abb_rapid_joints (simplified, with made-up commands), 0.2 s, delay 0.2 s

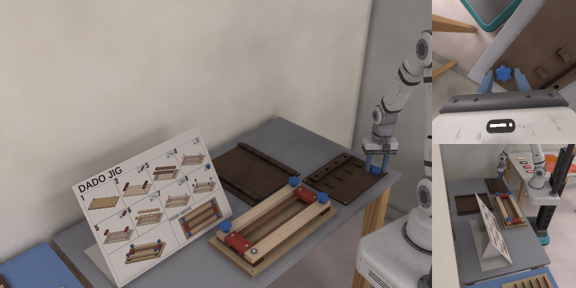R joints 21 20 134 0 26 12, 406 -131 887, 0 0 -100, 53 85 0, 46. Torso joints 492. Base. Camera -525 1032 1922, 73 -40 -55, -50 -87 -4
MoveAbsJ [20.7,19.7,133.9,-0.2,26.2,11.6], v10, fine, tool0;
g_MoveTo 45.8;
Set_torso [491.6];
Set_base [0.0,0.0,0.0];

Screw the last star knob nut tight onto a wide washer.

MoveAbsJ [20.8,20.8,134.1,-0.2,24.8,11.6], v30, fine, tool0;
Set_base [-0.2,0.0,0.0];
